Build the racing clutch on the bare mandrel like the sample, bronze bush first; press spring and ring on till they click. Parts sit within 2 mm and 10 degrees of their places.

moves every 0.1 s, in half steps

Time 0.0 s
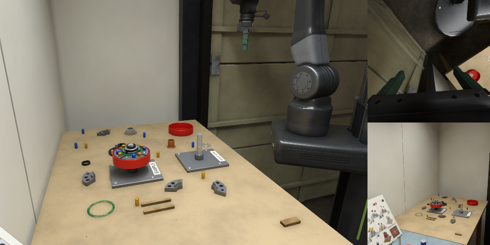C518 R576510576500600500474500403110e602426490

R500498498
R496500487
R486500470
R476498446
R467498424
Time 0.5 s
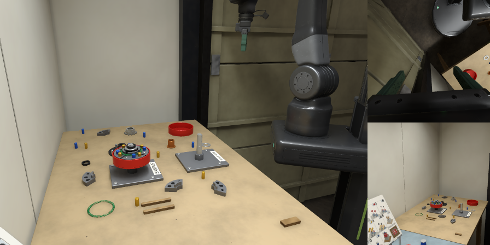C518 R572510567500600500474500403110e603425486

R463498411
R459498407
R458500405
R460500405
R459498407
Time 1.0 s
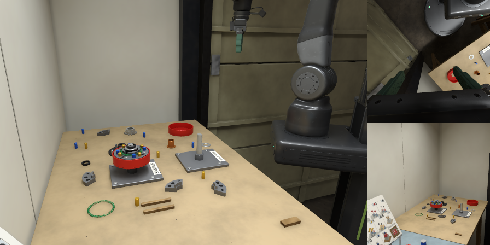C518 R561510542501600500474501403110e611423471

R458498407
R458500407
R458500407
R458500407
R458500407
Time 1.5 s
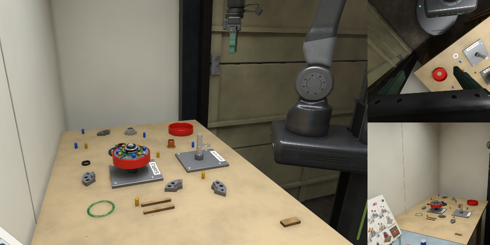C518 R550510516501600501474501403110e621423466

R458500407
R458500407
R457500409
R457500409
R458500407
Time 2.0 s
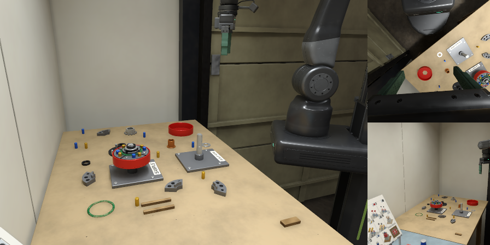C518 R539510493500600501474501403110e624423469

R458500407
R457500409
R459498413
R466500428
R475500450
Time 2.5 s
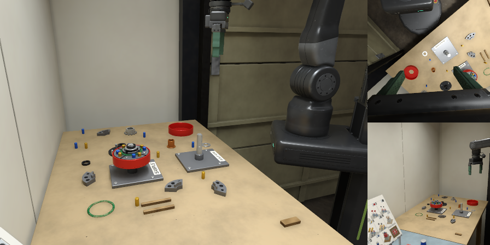C518 R529510469500600501474501403110e617423470

R486500472
R494498489
R498498498
hold
hold
B501498504
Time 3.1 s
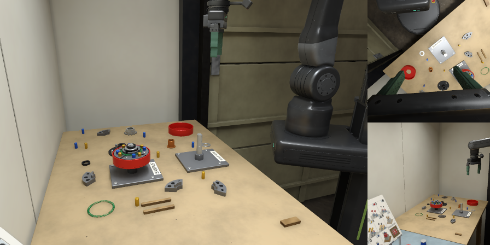C518 R527510465500600500474500403110e615423470

B505492514
B511484528
B517477541
B521472552
B525467561
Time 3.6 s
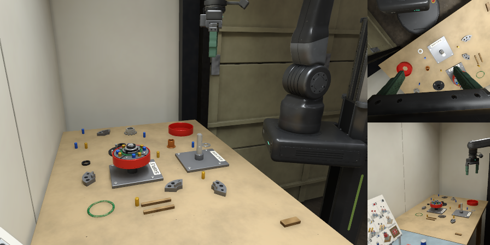C518 R523510464500600500486500401110e610423479

B527463568
B529462572
B530462572
B529462570
B526464566
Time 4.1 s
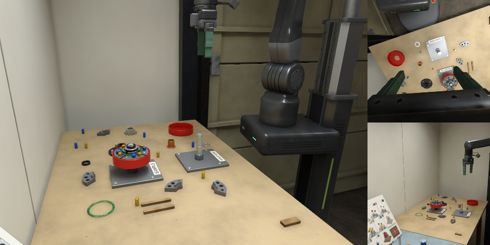C518 R517510460500600500511500401110e595423498

B523469559
B520474549
B515480537
B509487524
B504494510
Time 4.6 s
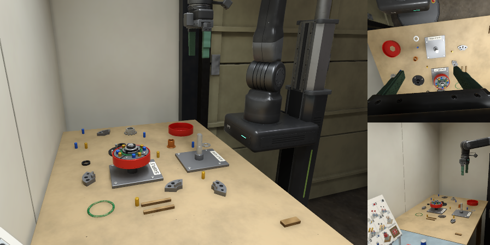C518 R511510456500600500530500405110e584423507

hold
hold
hold
hold
R495518506500500500460
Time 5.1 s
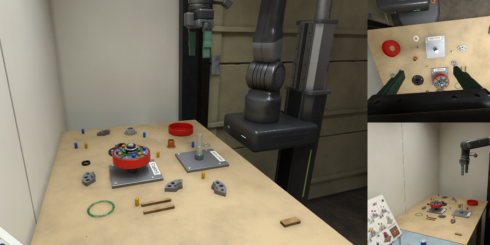C518 R512510456500600500530500405110e583423507

R487540512500500500460
R479564518500500500460
R475580523
R472590526500500500460
R471592528500500500466
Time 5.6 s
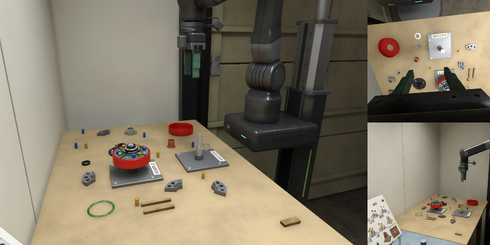C518 R506529461501600500530500405060e575423500

R469592526
R471592528
R471594528
R471594528
R471592528
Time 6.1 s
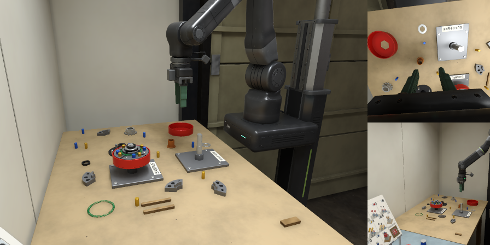C518 R497555468501600500530500405044e556428488

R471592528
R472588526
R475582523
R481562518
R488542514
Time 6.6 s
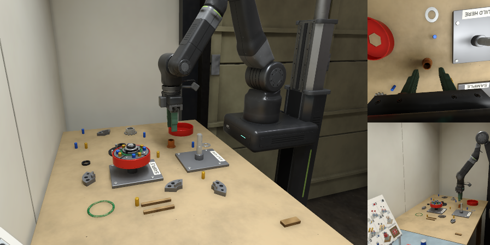C518 R490577474501600500530500405044e533438480

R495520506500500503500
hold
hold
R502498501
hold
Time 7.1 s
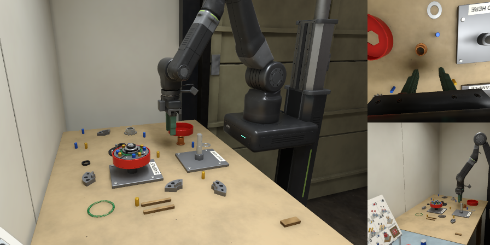C518 R489581475500600500530500405044e531440479

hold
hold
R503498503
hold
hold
